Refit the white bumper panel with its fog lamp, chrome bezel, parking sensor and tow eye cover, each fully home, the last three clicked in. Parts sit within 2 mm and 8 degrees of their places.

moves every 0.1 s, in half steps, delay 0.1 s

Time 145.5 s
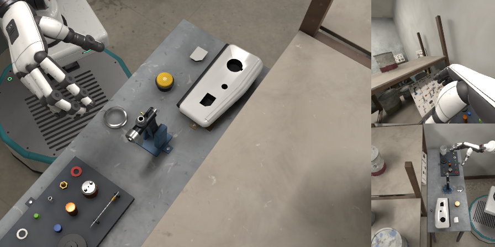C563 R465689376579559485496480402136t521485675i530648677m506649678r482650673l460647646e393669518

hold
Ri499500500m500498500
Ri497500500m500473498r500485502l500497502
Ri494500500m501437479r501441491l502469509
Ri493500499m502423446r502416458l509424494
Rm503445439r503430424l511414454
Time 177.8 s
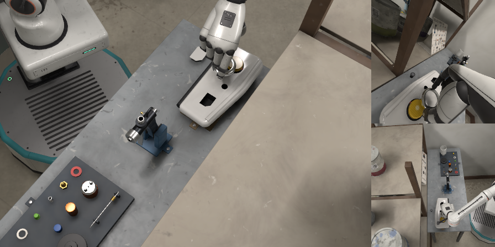C563 R547767439504600497463498407042t520523677i522611678m509562597r486558586l469558578e452680481

hold
hold
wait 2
R510502509
R524506519
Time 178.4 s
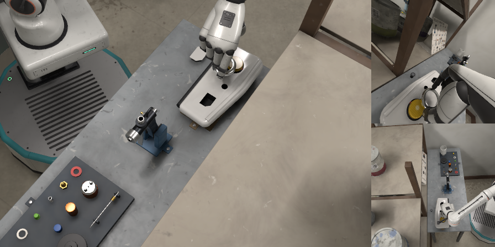C563 R547767439504600497463499407042t520523677i522611678m509562597r486558586l469558578e452680481

R529508521
R528508520
R526508518
R521510516
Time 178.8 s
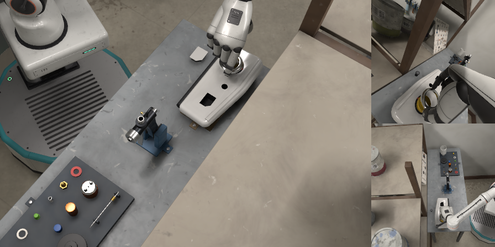C563 R553768443504600497463499407042t520523677i522611678m509562597r486558586l469558578e457684482

R510512509
R501514501
R499516499
R497516500
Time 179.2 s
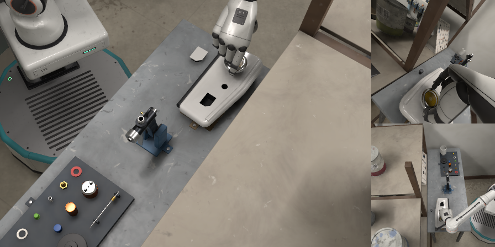C563 R557771445504600497463499407042t520523677i522611678m509562597r486558586l469558578e460687483

R497508500t501504500
hold
R497498500
hold
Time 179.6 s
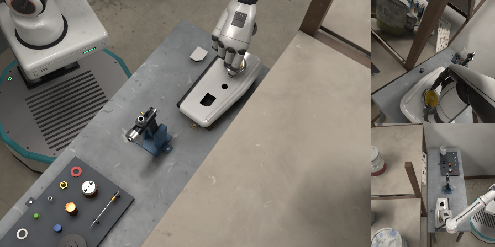C563 R557774445504600497463499407042t521523677i522611678m509562597r486558586l469558578e461687483

hold
Rt501502500i500498500
Rt499500500i500499500
Rt500499500i500501500
Rt500498500i500502500
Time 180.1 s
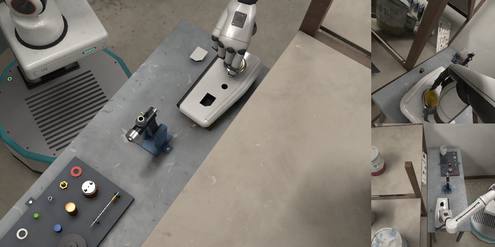C563 R557774445505600497463499407043t521523677i522611678m509562597r486558586l469558578e461687483

Rt500497500i500503500
Rt500497500i500503500
Rt500497500i500501500m500500502r500500502l500499501
Rm500500505r500500503l501498503
Rm500500506l501498504
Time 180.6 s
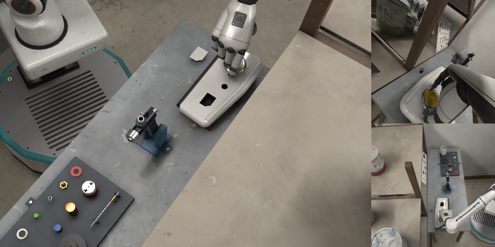C563 R557774445504600497463499407048t521519677i522614678m509562598r486558587l469557578e461687483

Rt501500500m500500505r500500503l501499504
R497494500m500500503r500500503
R497486500m500500502r500500503l501500503
R497480500r500500503
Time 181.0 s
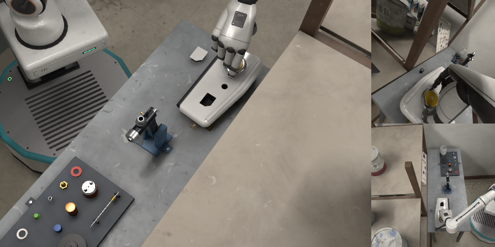C563 R557773445504600497463499407048t521519677i522614678m509562604r486558591l470555583e461687483

R497480500r500499502
R497486500m500500501
R499492501r500499501
hold
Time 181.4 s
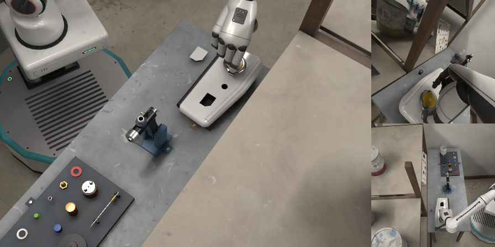C563 R557770445505600497463499407048t521519677i522614678m509562605r486557593l470555584e460686483

hold
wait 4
R496496499
hold
R497498500
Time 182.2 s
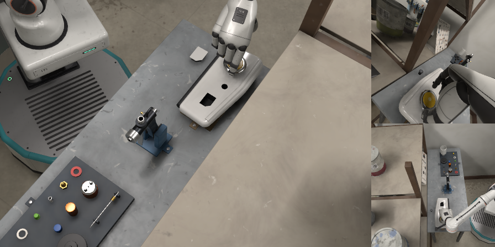C563 R557770445505600497463499407048t521519677i522614678m509562606r486557594l470555584e460686483

hold
hold
Rt500503500i500497500
Rt500509500i500492500
Rt500512500i500488500
